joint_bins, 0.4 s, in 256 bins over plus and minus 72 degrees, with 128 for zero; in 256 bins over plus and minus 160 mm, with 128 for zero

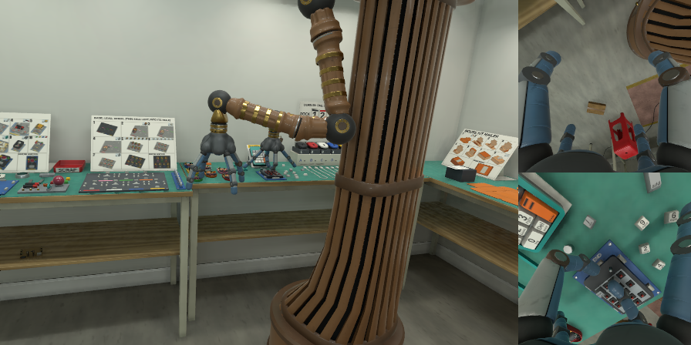R joints 8 12 -35 81 3 -87 -133, 600 -61 810, 8 -3 -100, -93 35 -8, 27, tips 0 -25 163, 146 0 158, 0 22 159, -144 0 160. L joints 11 -25 41 123 16 -104 45, 199 539 914, 0 0 -100, 0 -100 0, 195, tips 0 110 179, 110 0 179, 0 -110 179, -110 0 179. Torso joints 580. Base. Camera -855 1211 1276, 75 -62 -25, -62 -78 7

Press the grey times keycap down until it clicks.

129 127 128 133 127 124 127 44 128 128 128 128 128 128 127 129 130 128 128 128 128 128 128 128 128 128 128 255 128 128 128 128 128 128 128 128 128 128 128 128 128 128 128 128
